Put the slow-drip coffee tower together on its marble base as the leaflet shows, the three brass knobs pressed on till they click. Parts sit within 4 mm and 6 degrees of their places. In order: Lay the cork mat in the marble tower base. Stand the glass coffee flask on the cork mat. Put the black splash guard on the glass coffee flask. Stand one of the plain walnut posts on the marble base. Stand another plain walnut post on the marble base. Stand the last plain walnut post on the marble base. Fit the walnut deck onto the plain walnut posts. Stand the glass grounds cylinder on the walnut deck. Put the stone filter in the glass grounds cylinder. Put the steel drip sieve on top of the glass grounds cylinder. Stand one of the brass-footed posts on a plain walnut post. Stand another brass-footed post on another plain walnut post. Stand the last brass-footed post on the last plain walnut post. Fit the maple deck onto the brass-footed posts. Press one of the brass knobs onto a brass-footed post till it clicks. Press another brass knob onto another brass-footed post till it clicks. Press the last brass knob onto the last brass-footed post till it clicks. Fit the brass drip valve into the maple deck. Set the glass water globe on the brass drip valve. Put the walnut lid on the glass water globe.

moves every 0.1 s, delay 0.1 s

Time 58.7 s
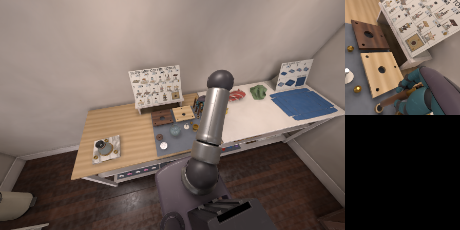C553 R558692408500600501423500564012t515532624i524559625m506559626r490541563l479540557e546576342

R437495479500492500500e476479491
R432495478500491501500e474480492
R431496477500491500500e473482492
R431497477500490500500
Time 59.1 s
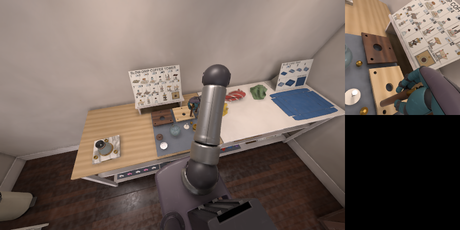C553 R534690401500600501416499555012t515532624i524559625m506559626r490541563l479540557e538569339

R431498477500491500500
R431498476500491501500
R431498477500491501500
R432498477500490501500e475492494
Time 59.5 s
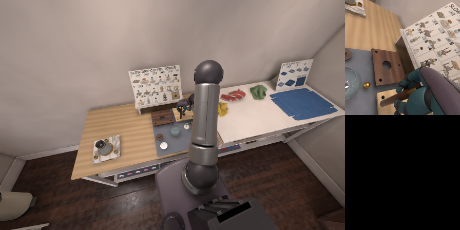C553 R514690395500600501412499547012t515532624i524559625m506559626r490541563l479540557e528565337

R432498477500490500500e475494494
R432498477500491500500e475495494
R431499477500491500500
R431499477500491500500
